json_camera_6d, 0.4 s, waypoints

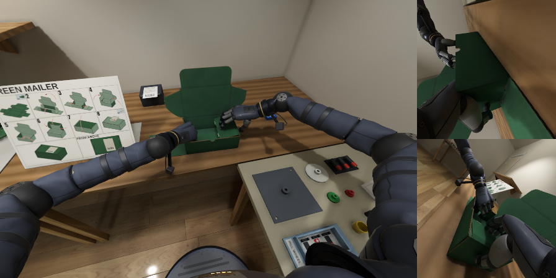R 96 -43 651, -38 53 76, -93 -24 -29, 63, tips 15 8 125, 22 87 125, 4 86 125, -12 86 122, -28 88 109. L -99 -33 678, -22 -28 94, -97 18 -17, 0, tips 17 -37 107, 20 -50 108, 7 -45 63, -10 -43 56, -22 -42 51. Base. Head -11 47. Camera 515, 0 -68 -73
{"right": {"position": [0.096, -0.043, 0.651], "rotation": [-0.031, 0.815, -0.578, -0.925, -0.242, -0.291], "gripper": 0.063, "thumb": [0.015, 0.008, 0.125], "index": [0.022, 0.087, 0.125], "middle": [0.004, 0.086, 0.125], "ring": [-0.012, 0.086, 0.122], "little": [-0.028, 0.088, 0.109]}, "left": {"position": [-0.099, -0.033, 0.678], "rotation": [0.127, 0.943, 0.307, -0.968, 0.185, -0.169], "gripper": 0.000, "thumb": [0.017, -0.037, 0.107], "index": [0.020, -0.050, 0.108], "middle": [0.007, -0.045, 0.063], "ring": [-0.010, -0.043, 0.056], "little": [-0.022, -0.042, 0.051]}, "base": [0.000, 0.000, 0.000], "head": [-0.192, 0.826]}

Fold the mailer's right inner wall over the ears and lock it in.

{"right": {"position": [0.095, -0.042, 0.658], "rotation": [-0.006, 0.821, -0.571, -0.925, -0.222, -0.309], "gripper": 0.059, "thumb": [0.015, 0.013, 0.125], "index": [0.021, 0.085, 0.125], "middle": [0.004, 0.086, 0.125], "ring": [-0.012, 0.081, 0.122], "little": [-0.028, 0.083, 0.109]}, "left": {"position": [-0.101, -0.028, 0.684], "rotation": [0.119, 0.933, 0.340, -0.969, 0.185, -0.167], "gripper": 0.000, "thumb": [0.021, -0.060, 0.089], "index": [0.024, -0.029, 0.089], "middle": [0.007, -0.045, 0.063], "ring": [-0.010, -0.042, 0.056], "little": [-0.021, -0.041, 0.052]}, "base": [0.000, 0.000, 0.000], "head": [-0.192, 0.826]}
